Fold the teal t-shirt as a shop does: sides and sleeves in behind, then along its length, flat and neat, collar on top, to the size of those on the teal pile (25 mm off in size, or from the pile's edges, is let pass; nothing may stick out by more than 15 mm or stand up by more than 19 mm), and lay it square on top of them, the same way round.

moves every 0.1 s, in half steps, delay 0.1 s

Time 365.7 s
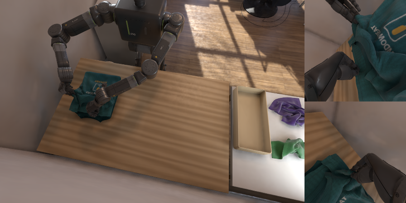C566 R362736368521598502403521492000t515540625i523553626m502549626r488547621l472549609e352681445 L405747339504598481600496501000t514457624i521448626m504450625r487450622l472448609e495689384

Lt502490496
Lt501497499i500502499m501500500
Lt501500500m501500500
Lt501499499m500500499
Lt501498499
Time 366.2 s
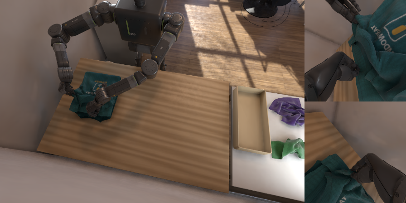C566 R362736368521598502403521492000t515540625i523553626m502549626r488547621l472549609e352681445 L405747339504598481600496501000t514456624i522448626m504450626r487449622l472447609e495689384

Lt501497499
Lm500501500
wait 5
Lt500498499i500502500
hold
hold
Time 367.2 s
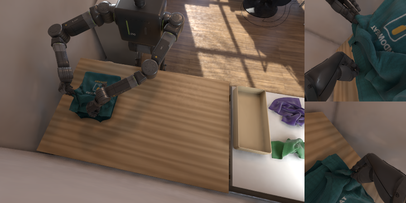C566 R362736368521598502403521492000t515540625i523553626m502549626r488547621l472549609e352681445 L405747339504598481600496502000t514456624i522448626m504450625r487449622l472447609e495689384

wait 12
Li500501499
hold
Lt500498499
Lt500499499i500499500
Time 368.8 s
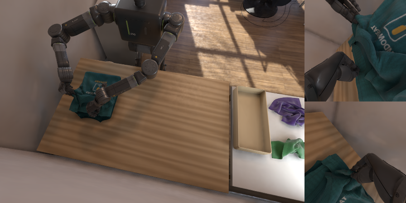C566 R362736368521598502403521492000t515540625i523553626m502549626r488547621l472549609e352681445 L405747339504598481600496501000t514457624i522450625m504450625r487449622l472447609e495689384

hold
Lt501497499
hold
hold
hold
Li501498500
Lt500497499
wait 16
Li501497501
Lt500498499
hold
Lt500498499i500499500
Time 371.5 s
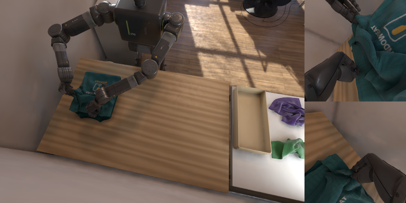C566 R362736368521598502403521492000t515540625i523553626m502549626r488547621l472549609e352681445 L405747339504598481600496501000t514458623i523449626m504450625r487449622l472447609e495689384

hold
hold
hold
L505496502t500500499i500496501m500499500r500498500l500498500
L508494502503500501500t499508501i501489502m500492501r500491501l499492500
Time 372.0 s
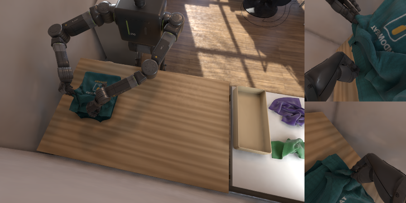C566 R362736368521598502403521492000t515540625i523553626m502549626r488547621l472549609e352681445 L405747339504598481600496501000t513458623i522451625m504450625r487449622l472447609e495689384

L512494501t499517501i501480502m500485501r500487500l500484500
L512494501t500519501i501479501m500487500r500484500l500487500
L513494502502500499500t501513500i500486499m500488500l500491500
L514492504t501505500i499494499l501494500
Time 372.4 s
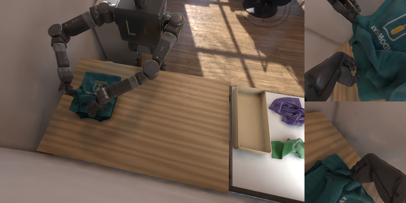C566 R362736368521598502403521492000t515540625i523553626m502549626r488547621l472549609e352681445 L407746339504598482600496501029t513477624i523430627m504435625r487432622l472432609e497689383

L514492501i499499499
L514494501503500501500t501499500
L514494501i499501499
L513494502
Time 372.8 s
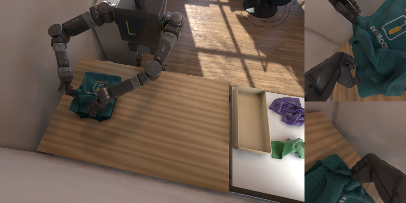C566 R362736368521598502403521492000t515540625i523553626m502549626r488547621l472549609e352681445 L409745339504599484600497501032t514477624i522430626m504431626r487430622l473428610e500689381

L510494502
L510494502t501499501
L508496502502500499500
hold
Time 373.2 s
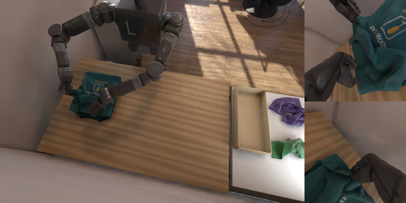C566 R362736368521598502403521492000t515540625i523553626m502549626r488547621l472549609e352681445 L411744339504599484600496501031t515476624i521430625m504431626r487430622l473428610e502689380

hold
L501496502
hold
hold
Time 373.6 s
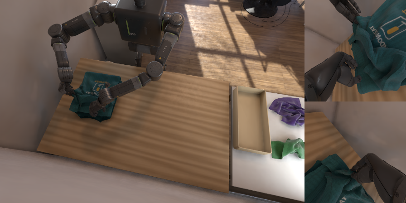C566 R362736368521598502403521492000t515540625i523553626m502549626r488547621l472549609e352681445 L411744339504599485600496501030t515476625i521430625m504431626r487430622l473428610e501688380

hold
L499498503
L496500502
L492502502502502499500
L492504502504504498500
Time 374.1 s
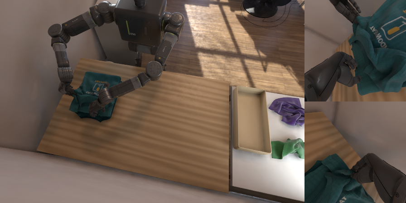C566 R362736368521598502403521492000t515540625i523553626m502549626r488547621l472549609e352681445 L410745339504599485600496501030t515476625i521430625m504431626r487430622l473428610e501688381

L492504502
L495504503503502501500
L497506504502502499500
L499508503502502499500
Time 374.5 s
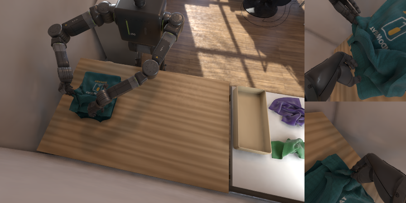C566 R362736368521598502403521492000t515540625i523553626m502549626r488547621l472549609e352681445 L408746340505599487600495499030t515476625i521430625m504431626r487430622l473428610e496689383

L501508502
L501508502
L501506502
L504504503
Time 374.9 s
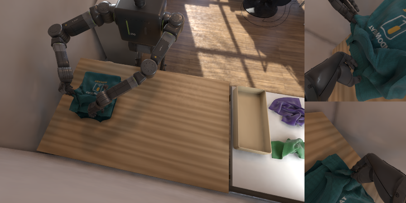C566 R362736368521598502403521492000t515540625i523553626m502549626r488547621l472549609e352681445 L407749340505599488600495498030t515476625i521430625m504431626r487430622l473428610e493689385

L504502503
Lt500500499
hold
hold
Lt500497500i500502500m500504500r500504500l500502500
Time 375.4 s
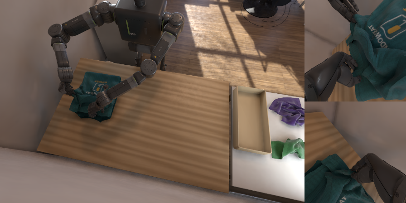C566 R362736368521598502403521492000t515540625i523553626m502549626r488547621l472549609e352681445 L407749340505599488600495498030t515476624i521431625m504431626r487430622l473428610e493690385

Lt500496500i500504500m500506499r500506500l500505500
Li500504500r500506500
Lt500496500i500505500m500506500r500506500l500505500
Lt500496500i500505500r500506500l500505500
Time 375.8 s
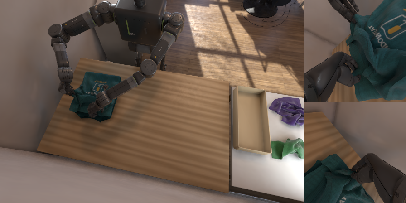C566 R362736368521598502403521492000t515540625i523553626m502549626r488547621l472549609e352681445 L407749340505599488600495498023t515473624i521433625m504437625r487436622l473432610e493690385

Li500506500m500505500r500506500l500506500
Lt500496500i500506500m500505500r500506500l500506500
Lt500496500i500507500m500505500r500506500l500506500
Lt500496500i500507499m500505500r500506500l500506500
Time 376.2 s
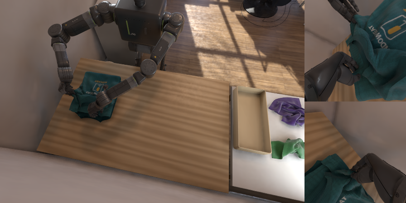C566 R362736368521598502403521492000t515540625i523553626m502549626r488547621l472549609e352681445 L407749340504599488600495498013t515468624i521438626m504443626r487445622l472440610e493690385

Lt500495500i500508499m500506500r500506499l500506500
Lt500495500i500508499m500506500r500506499l500506500
Lt500495500m500506500l500506499
Lt500494500i500507499m501506499l500505499
